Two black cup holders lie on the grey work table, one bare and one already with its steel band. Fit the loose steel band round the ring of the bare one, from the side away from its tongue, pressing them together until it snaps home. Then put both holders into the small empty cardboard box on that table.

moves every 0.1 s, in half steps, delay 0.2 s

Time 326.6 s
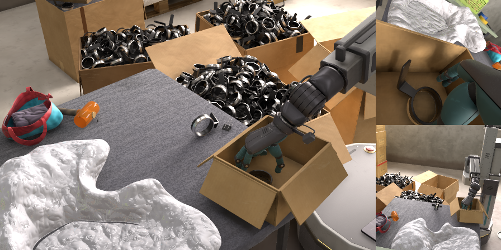C536 R537706487500600498400500493083t515498622i524596621m506596623r492531578l482532570e582655511

R498402506500498500500
R486418522501496498500
R471438546503492497500
R450464573507486495500
R438486594507480495500
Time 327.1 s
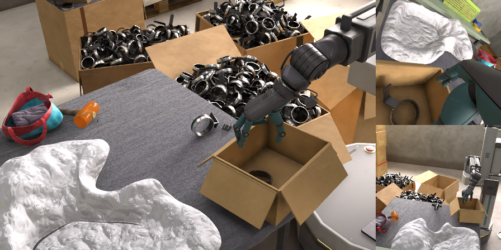C536 R533685494502600499401502488083t515498622i524596621m506596623r492532578l482532570e580636515

R430498606506480492500
R429500608506480492500
R432500605508480494500
R433498603508480494500
R432500605508478494500
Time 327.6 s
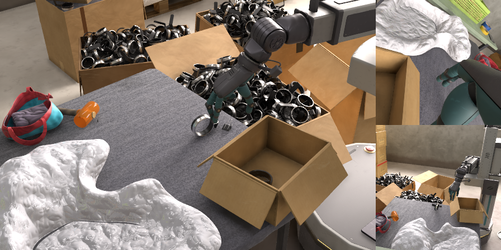C536 R514685521508599507405510470083t515498622i524596621m506596623r492532578l482532570e561633537

R434508602507480495500
R442534590507482495500
R452560575507486495500
R466568552505490497500
R480558533503494500500
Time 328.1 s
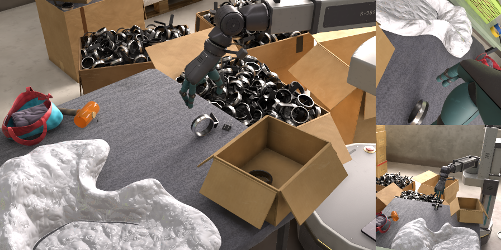C536 R499694544512598514412517456083t515498622i524596621m506596623r492532578l482532570e542637557

R493532515
R499512507500500500500
R500500503
hold
hold
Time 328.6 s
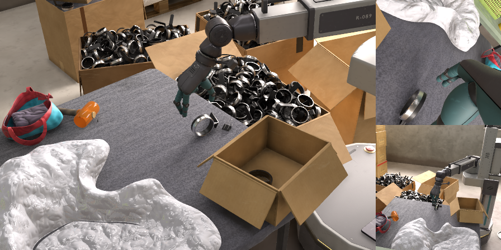C536 R497700547512598515413517454083t515498622i524596621m506596623r492532578l482532570e538644560

hold
R500498500
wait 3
R507526495500502500500t500499500i500501500m500501500
R512552492
R514560496500502500500m500501500
R512554502
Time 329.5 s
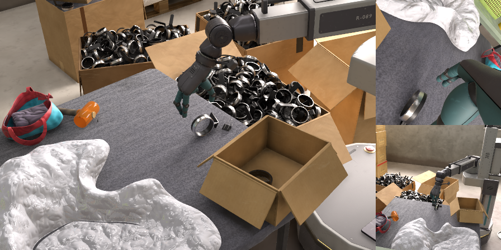C536 R499705545512598515412517455084t515498622i524596621m506597623r492532578l482532570e539649559

R509548505
R506544508
R503526505
hold
hold
